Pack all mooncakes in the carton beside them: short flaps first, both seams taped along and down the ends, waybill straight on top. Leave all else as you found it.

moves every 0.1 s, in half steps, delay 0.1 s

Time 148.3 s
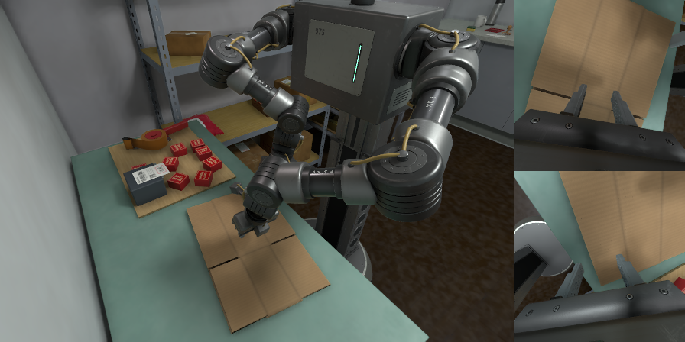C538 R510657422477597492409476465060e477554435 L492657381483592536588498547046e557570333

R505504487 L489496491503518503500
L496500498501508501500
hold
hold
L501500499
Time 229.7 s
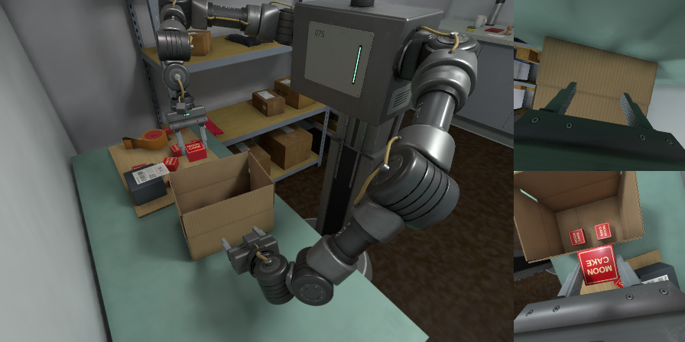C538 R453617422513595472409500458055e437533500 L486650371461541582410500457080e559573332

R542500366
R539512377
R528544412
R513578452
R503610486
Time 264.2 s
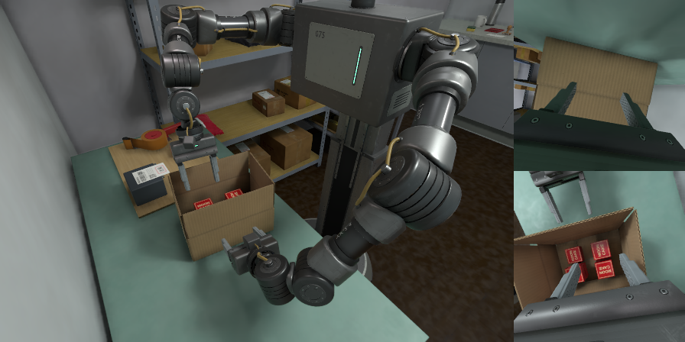C538 R461622396512595472409500459071e445540472 L486650371461541582410500457080e559573332

R439500638
R441508639500498500500
R444516631
R447524622501498499500e487508621
R450532617501496499500e496512607
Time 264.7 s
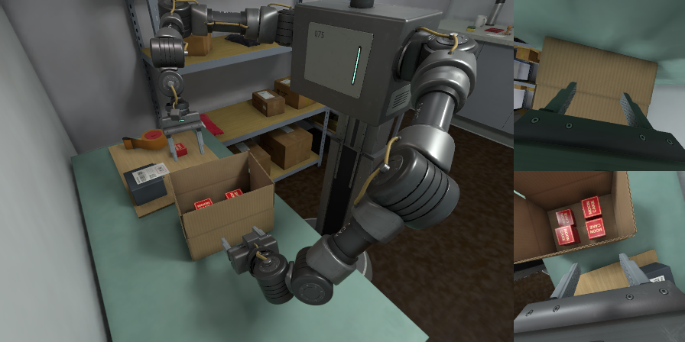C538 R446622428512595471409499458071e435539504 L485650371461541582410500457080e559573332

R450538617e501516605
R450542617500496500500e507520602
R450540617500496500500
R450536614
R450536614500498500500
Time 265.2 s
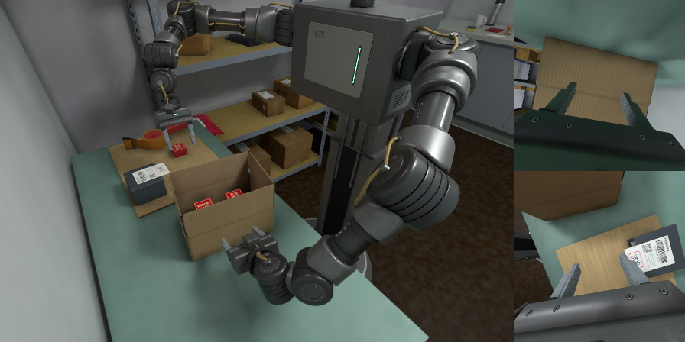C538 R433632457514595472411500455071e436543530 L485650371461541582410500457080e559573332

R449538615500496500500
R451540616
R449540615503496500500
R450540614
R452536607501496501500e517508539
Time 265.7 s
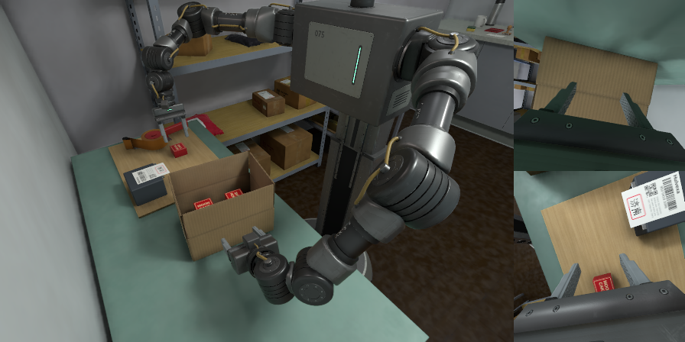C538 R420641485515595473412500453071e441548549 L486650371461541582410500457080e559573332

R458532599e516506532
R464526582
R473522565500498500500
R481514545
R486508526
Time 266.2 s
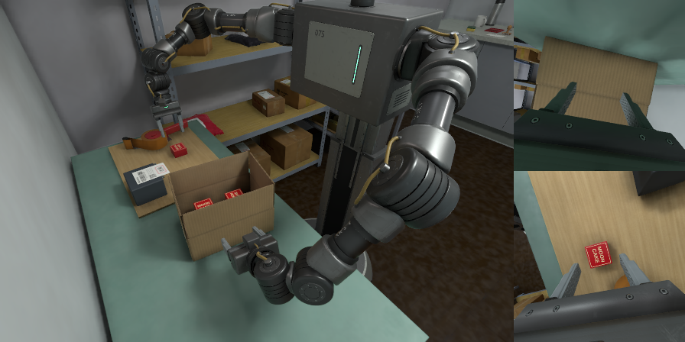C538 R410648506515595473413500451071e444550556 L486650371461541582410500457080e559573332

R495504513
hold
hold
hold
R509534492500498500500
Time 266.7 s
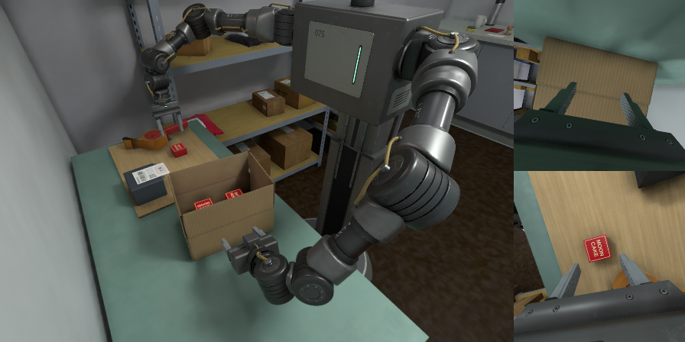C538 R409649508515595473413500450071e444551557 L486650371461541582410500457080e559573332

R516568485500496500496
R519584482
R515574481
R511556485
R508536488500500500496
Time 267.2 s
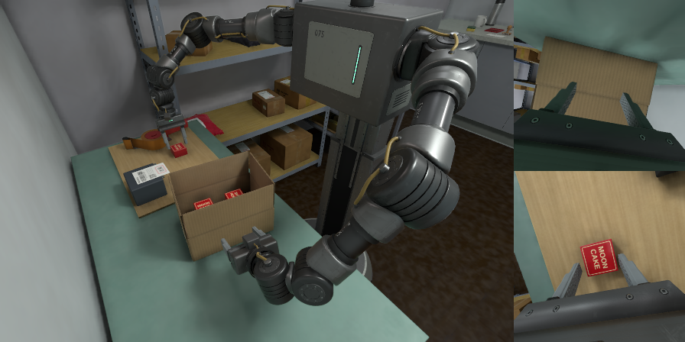C538 R413665505516595473414500449067e443558552 L485650371461541582410500457080e559573332

R503516494
R502506496500500500496
R500500500
R500500500500500500496
hold
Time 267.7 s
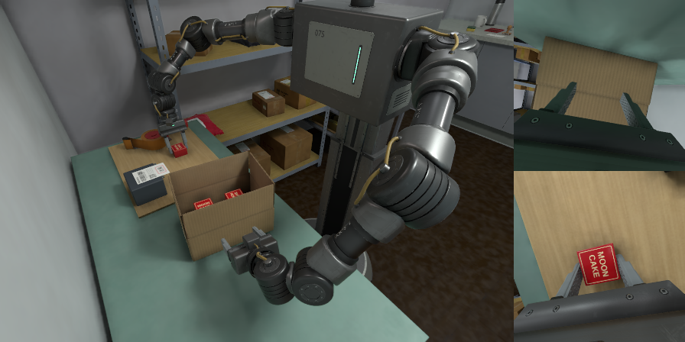C538 R413668504516595473414500449056e442561550 L486650371461541582410500457080e559573332

R500500500500500500496
hold
R500488500
R500470500500500500506
R505444493
R515418481
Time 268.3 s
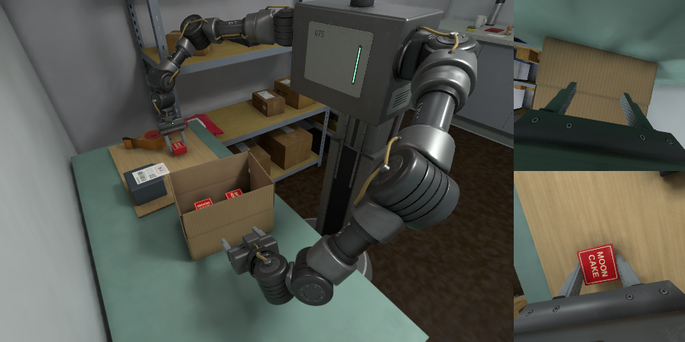C538 R413665504516595473414500449055e442559551 L485650371461541582410500457080e559573332

R534410458500502500500
R555420427500504500500e502460509
R573432405500504500500
R579438394500504500500
R582438392500504500500
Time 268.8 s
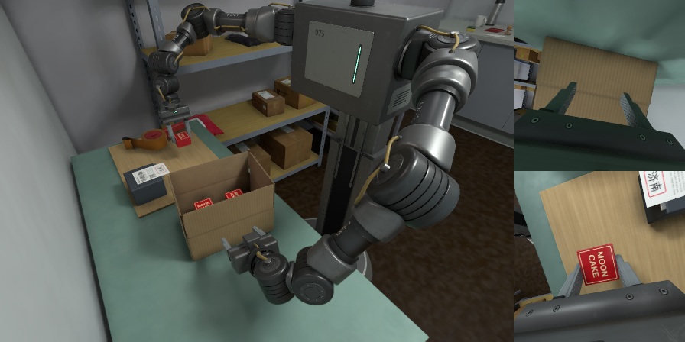C538 R425645489515595473413500451055e443550555 L486650371461541582410500457080e559573332

R582438389499504499500
R584438390499504499500e476472432
R582438392500506497500e473466421
R584436390500506500500e475462408
R582438392500506500500e479464400
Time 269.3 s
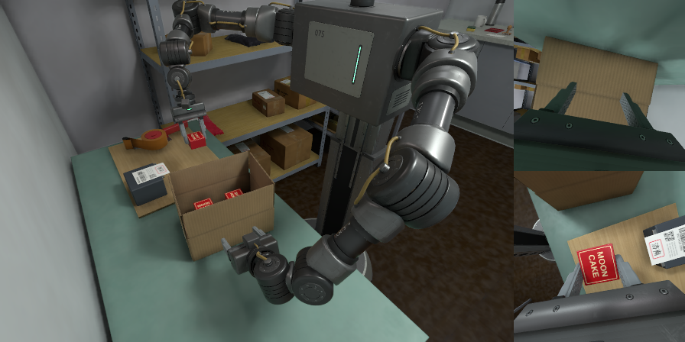C538 R448629459513595472410500456055e437542536 L486650371461541582410500457080e559573332

R584442390e485462383
R581446387499504499500e492462374
R581458384e500466367
R579470379
R577482374500502500500
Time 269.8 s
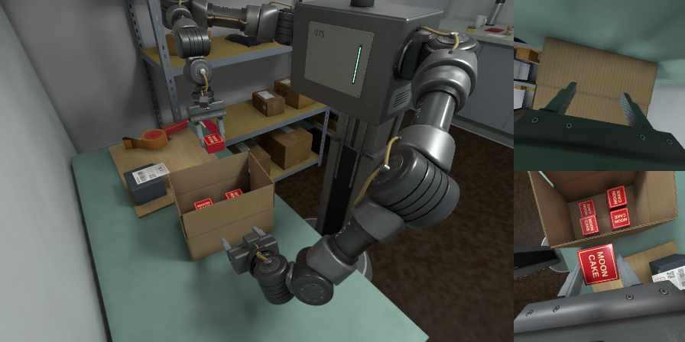C538 R466618434513595472409500458055e435535512 L486650371461541582410500457080e559573332

R576492373
R572500377
R565514388e543510376
R549542417e533526409
R526580454
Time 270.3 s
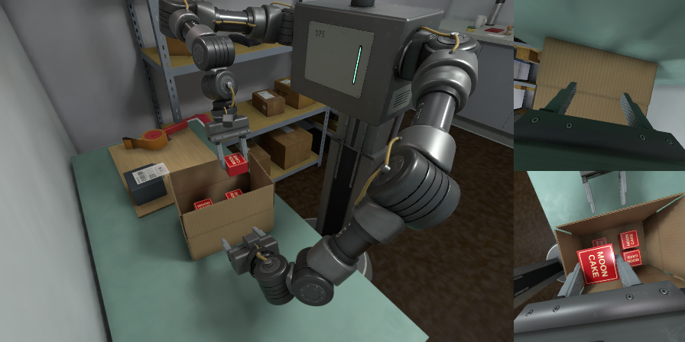C538 R485618404513595473409500459055e444534476 L486650371461541582410500457080e559573332

R506610486
R497628500
R496632504
R497632503
R500612503
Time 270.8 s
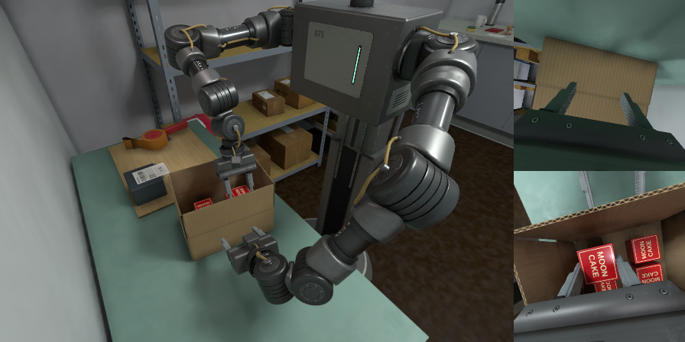C538 R487646401513595472409500459055e447553467 L485650371461541582410500457080e559573332

R498578504
R498542504500500500516
R498518504
hold
hold
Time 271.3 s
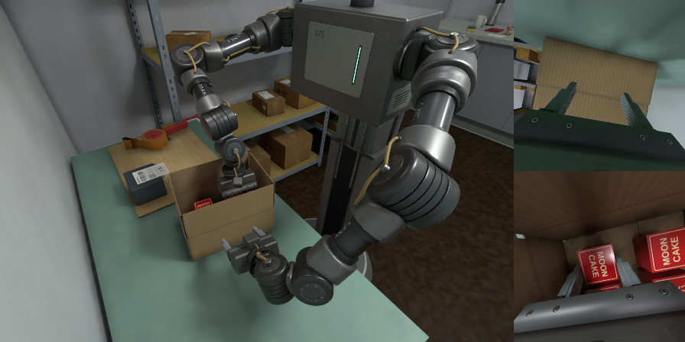C538 R487660401513595472409500459062e449566467 L485650371461541582410500457080e559573332

hold
hold
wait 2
R500458500e494466500 L527470503497488497500
R500416500e490436501 L554442505496476496500
R500382500e487410507 L572420507492466494500e596382433
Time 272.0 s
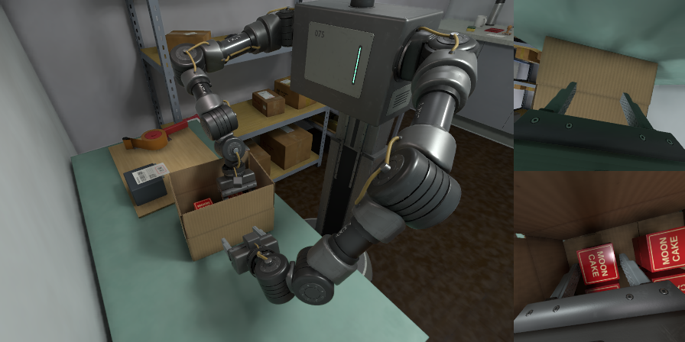C538 R487658401513595472409500459071e448564467 L487649371459542581411500455080e560570330

R504370502e490404509 L583416516489462491500e630400435
R500362500500502500539e494398511 L577414524486458485500e638426449
R493368501501508499500 L565428538485456478500
R479394501504524496500 L545444551483454472500e570468484
R455436501510550491500 L526460563480452464500e510482499
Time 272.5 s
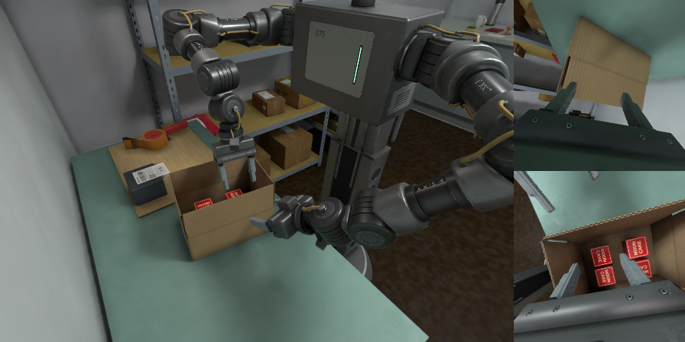C538 R486627401512595472408500461079e446541469 L504629376440554559431503428080e588547317

R436472502515572486500 L516470567480452461500e447474513
R432492500513578485500 L511476566482454462500e380446538
R434498499512576486500 L509478563483456464500e334408571
R438502500513574488500 L508482558484458465500e310372615
R440500503513574488500 L506484557486458467500
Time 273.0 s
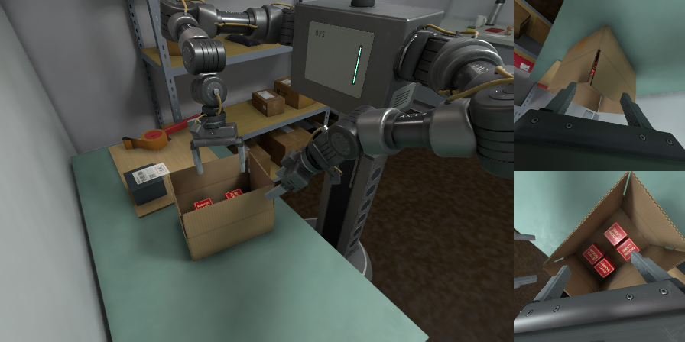C538 R471618400507597477403512521110e445536472 L509621393445580522470506405080e563530329

R439500505513576488500 L508490558487454466500
R435498503515582486500e503500494 L503496565490448466500
R432498500516590485500e509488486 L499502566494442467500
R438498500515592486500e509490486 L495508565500444470500
R451502497512592486500e509490486 L495510556503450473500
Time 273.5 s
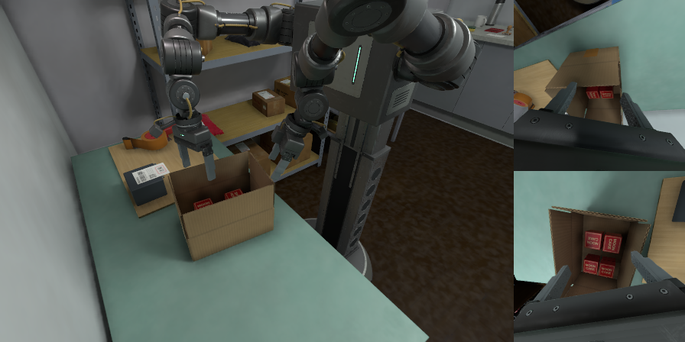C538 R457618401506599484436516575110e446536471 L510619407463593499507502400080e534507367

R472504493509594486500e506502489 L494510546504458480500e471510560
R486506491508594488500e505504490 L496508537502468485500e476522530
R493506493506594489500e503506492 L498506524502478490500
R495506494506594489500e503508492 L498502515502488493500
R493506495506596489500e503502494
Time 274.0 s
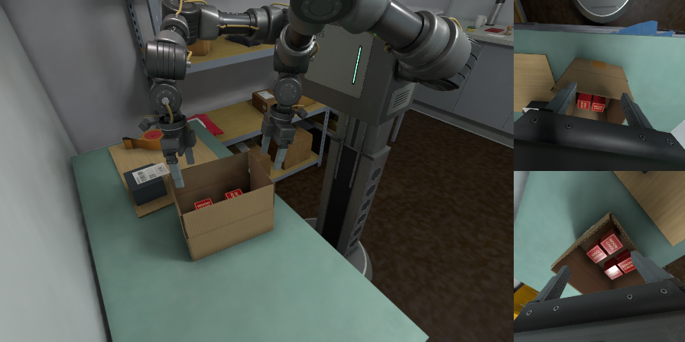C538 R449619400506599488512512599110e448536468 L508621418480598491540500408080e526508383

R496506496506592489500e502508496
R495506494505586490500e502506496
R496506493505576490500e502506496
R496504496503562492500e502504496
R497502497503546494500
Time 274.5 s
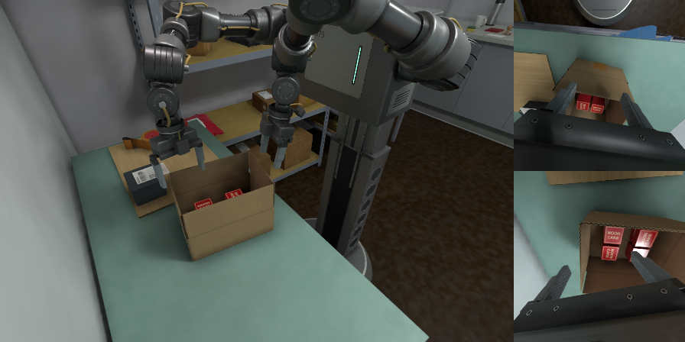C538 R448620398506599488577503563110e448537466 L508621419482598491541500409080e526508383

R497502500502530496500
R499500499501518499500
R500500500500508500500
hold
hold
